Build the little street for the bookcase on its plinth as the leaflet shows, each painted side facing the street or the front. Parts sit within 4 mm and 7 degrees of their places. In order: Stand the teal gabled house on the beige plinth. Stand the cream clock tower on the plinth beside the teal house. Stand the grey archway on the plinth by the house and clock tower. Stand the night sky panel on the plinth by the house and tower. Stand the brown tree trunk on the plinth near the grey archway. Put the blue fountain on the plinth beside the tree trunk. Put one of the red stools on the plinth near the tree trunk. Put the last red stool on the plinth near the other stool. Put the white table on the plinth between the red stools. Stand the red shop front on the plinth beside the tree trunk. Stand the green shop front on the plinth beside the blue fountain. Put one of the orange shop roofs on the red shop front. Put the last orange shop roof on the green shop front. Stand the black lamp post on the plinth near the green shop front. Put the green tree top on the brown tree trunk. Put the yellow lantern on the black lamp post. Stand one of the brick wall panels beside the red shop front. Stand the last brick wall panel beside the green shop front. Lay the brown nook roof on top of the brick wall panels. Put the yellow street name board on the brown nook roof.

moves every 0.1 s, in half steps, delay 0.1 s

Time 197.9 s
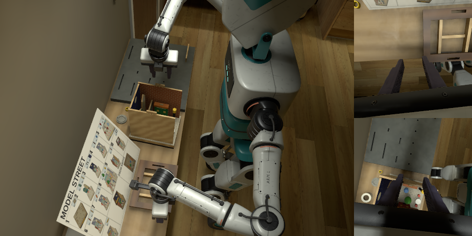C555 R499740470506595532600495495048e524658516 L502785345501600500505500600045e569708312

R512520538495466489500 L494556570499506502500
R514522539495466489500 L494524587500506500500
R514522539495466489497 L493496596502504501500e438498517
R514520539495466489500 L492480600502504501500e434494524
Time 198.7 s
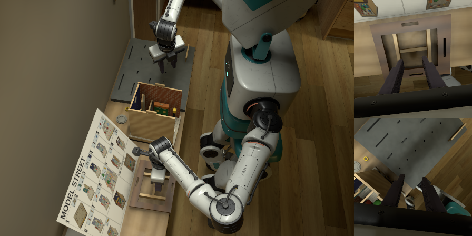C555 R505749488505596526587483547042e526665539 L500793380500600499512501599045e543708321

R514522539494466491497 L495494583503504500500
R514522539496466492500 L496516561
R512520538496466492496 L497534535
R512520538496464492500e520518544 L499534514500500500500
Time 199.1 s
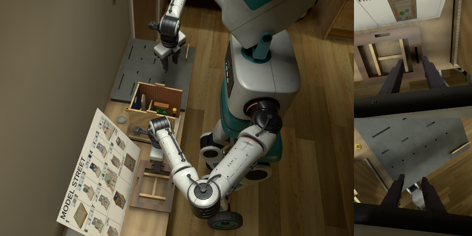C555 R508753497505597523570480569042e529670550 L499792398500600500515500599045e530709331

R514520539496464492500 L500528503
R514520539495466494500 L500516500
R514520539495466494497
R514520539496464492500
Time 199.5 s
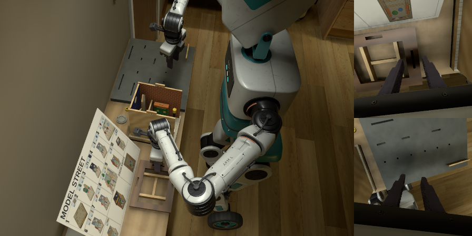C555 R511758505504598520548480586038e534675560 L499798400500600500515500599045e528712333

R512520541496464492500
R511520540496464495500
R512520538496466495500
R513518534496470495500
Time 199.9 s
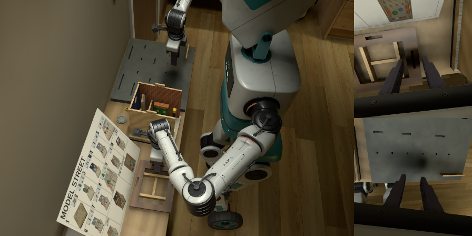C555 R514762514504598518521482596035e542682569 L499798400500600500515500599045e528712333

R511516530498474496500
R506512522498480499500
R505506514498486499500
R503502507
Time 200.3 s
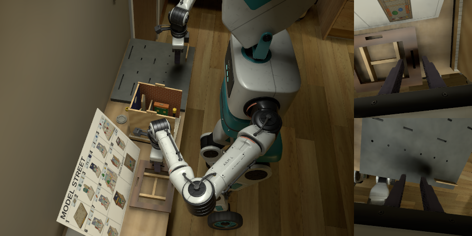C555 R516766520503599516501484599035e548687576 L499798400500600500515500599045e528712333

hold
hold
L499510502
L499520502
